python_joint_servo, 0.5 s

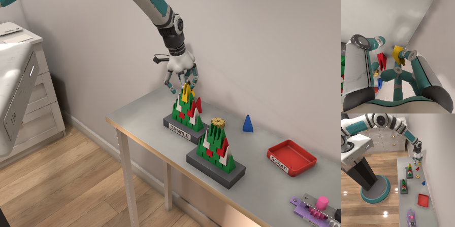R joints -43 71 65 -16 33 53, 611 462 80, 27 4 -96, 96 4 27, 45, tips 0 -57 146, 15 -5 149, -12 -17 93, -9 11 148, -59 -19 148. Torso joints 856. Base. Camera 352 -503 652, 16 80 -58, 98 -20 -2
arm.servo_j([-0.748, 1.231, 1.129, -0.277, 0.568, 0.921])
arm.gripper.move(0.045)
arm.move_thumb(0.000, -0.057, 0.146)
arm.move_index(0.015, -0.005, 0.149)
arm.move_middle(-0.012, -0.017, 0.093)
arm.move_ring(-0.009, 0.011, 0.148)
arm.move_little(-0.059, -0.019, 0.148)
torso.move(0.856)
base.move(0.000, 0.000, 0.000)

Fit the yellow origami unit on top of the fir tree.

arm.servo_j([-0.604, 0.957, 1.424, -0.150, 0.443, 0.311])
arm.gripper.move(0.044)
arm.move_thumb(0.000, -0.057, 0.147)
arm.move_index(0.013, -0.004, 0.148)
arm.move_middle(-0.012, -0.017, 0.094)
arm.move_ring(-0.007, 0.010, 0.147)
